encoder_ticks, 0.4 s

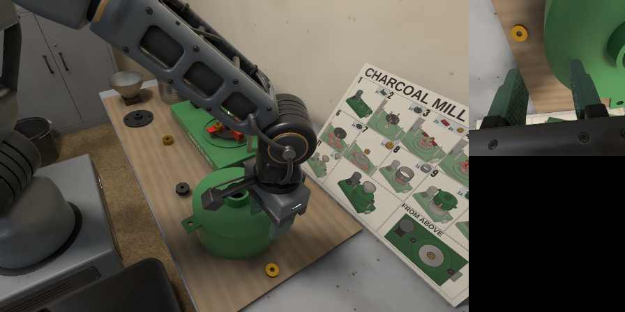R joints 30 23 108 0 49 -32, 434 -217 132, 1 0 -100, -3 100 0, 46. Torso joints 474. Base. Camera 243 -420 521, 37 64 -67, 87 -50 1
2393,2306,3279,2053,2605,1683,46,474,0,0,2048

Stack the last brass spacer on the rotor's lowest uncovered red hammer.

2467,2416,3240,2047,2532,1613,46,474,0,0,2048
